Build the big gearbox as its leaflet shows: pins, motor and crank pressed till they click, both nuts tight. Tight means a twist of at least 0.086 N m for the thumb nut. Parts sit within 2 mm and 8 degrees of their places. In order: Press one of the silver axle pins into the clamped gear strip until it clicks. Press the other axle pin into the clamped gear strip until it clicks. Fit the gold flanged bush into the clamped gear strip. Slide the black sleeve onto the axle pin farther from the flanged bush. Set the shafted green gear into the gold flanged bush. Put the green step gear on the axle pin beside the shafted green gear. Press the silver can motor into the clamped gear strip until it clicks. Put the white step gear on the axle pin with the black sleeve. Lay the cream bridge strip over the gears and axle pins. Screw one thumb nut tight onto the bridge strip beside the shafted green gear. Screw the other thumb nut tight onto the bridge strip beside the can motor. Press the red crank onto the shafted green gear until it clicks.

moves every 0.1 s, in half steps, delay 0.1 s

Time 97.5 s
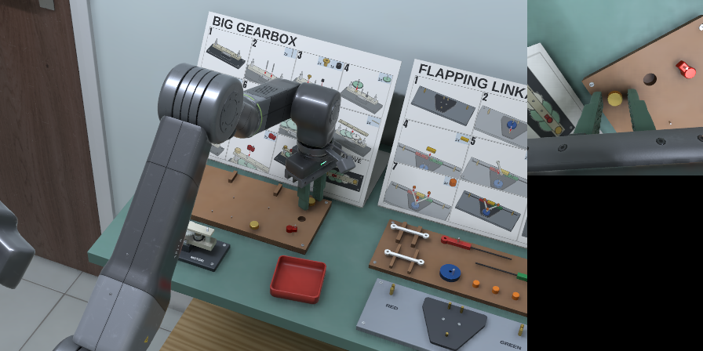C541 R529797575500600500428500431030e480691512

hold
R499498499500500500500
hold
hold
hold
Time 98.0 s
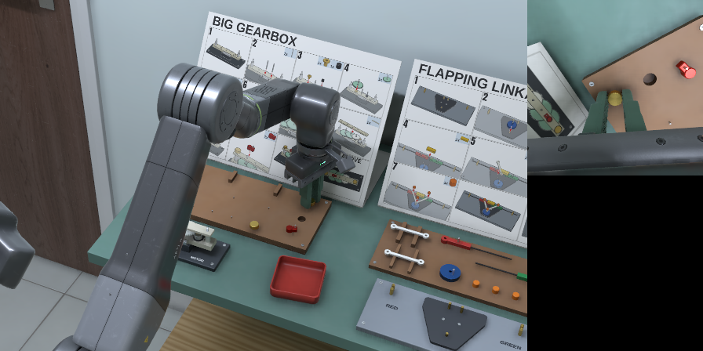C541 R529797575500600500428500431017e480691512

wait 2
R497480497500498500500
R490460496500492500500
R464446492500472500500
R437446483500452500500
R420454478500440500500
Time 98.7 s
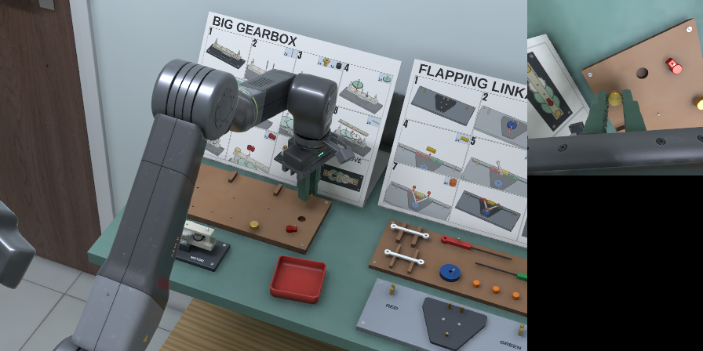C541 R524789574500600500439500421017e475684506

R413466477500432500500
R411478478500430500500
R413482477499432501500
R413486477499432501500
R413488477500430500500
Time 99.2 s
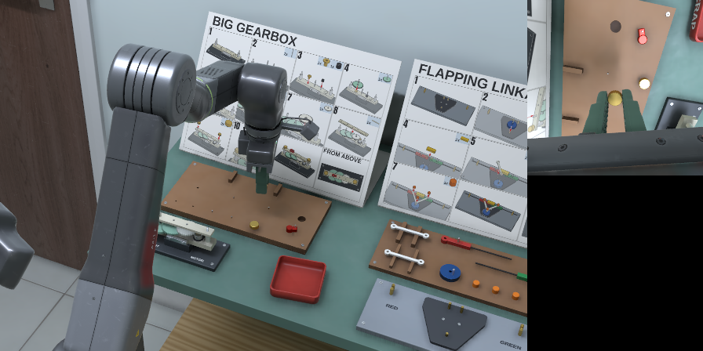C541 R500781568500600500499500400017e461673497

R413490477500430500500
R413490477500430500500
R414492478499430501500
R414494478499432501500
R413498477500432500500
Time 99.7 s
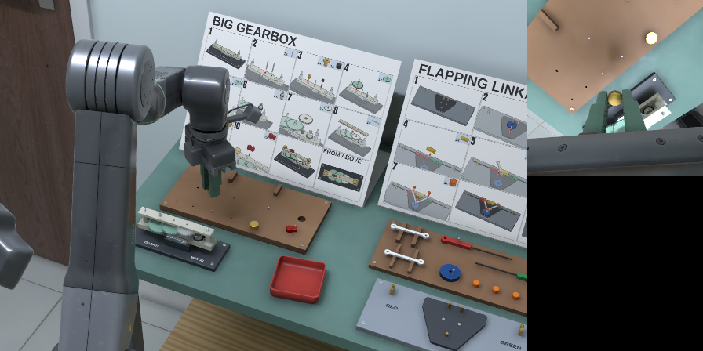C541 R476779562500600500562499422017e450667489

R413498477501430501500
R416500476500432503500
R420504478499436501500
R437508483500450500500
R460510487500468500500
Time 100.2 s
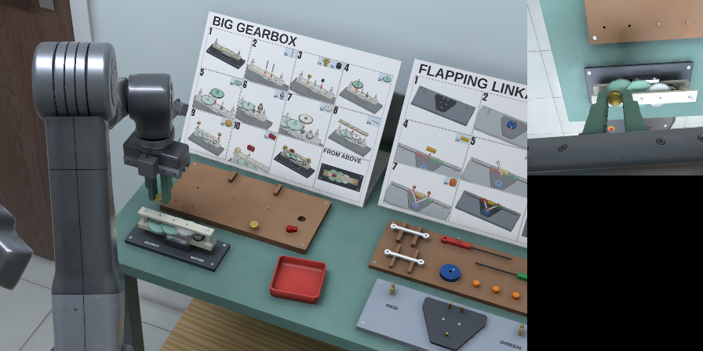C541 R453780556500600500597500474017e441664484

R481506494501484501500
hold
hold
hold
hold
